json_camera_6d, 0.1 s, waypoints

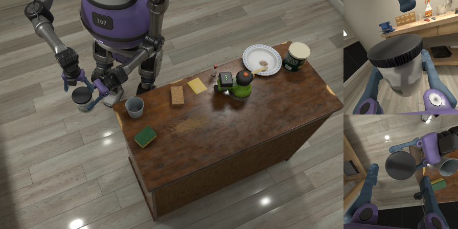R -416 -117 1422, -3 49 87, 100 5 0, 100. L -419 -69 1506, -77 58 -24, -63 -69 36, 88. Camera 1414, 2 -49 -87
{"right": {"position": [-0.416, -0.117, 1.422], "rotation": [0.038, -0.872, 0.488, 0.999, 0.046, 0.004], "gripper": 0.100}, "left": {"position": [-0.419, -0.069, 1.506], "rotation": [-0.047, -0.434, -0.900, -0.631, -0.685, 0.364], "gripper": 0.088}}

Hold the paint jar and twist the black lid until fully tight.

{"right": {"position": [-0.417, -0.101, 1.451], "rotation": [0.040, -0.874, 0.485, 0.999, 0.044, -0.003], "gripper": 0.100}, "left": {"position": [-0.419, -0.069, 1.505], "rotation": [-0.046, -0.435, -0.899, -0.631, -0.685, 0.364], "gripper": 0.079}}
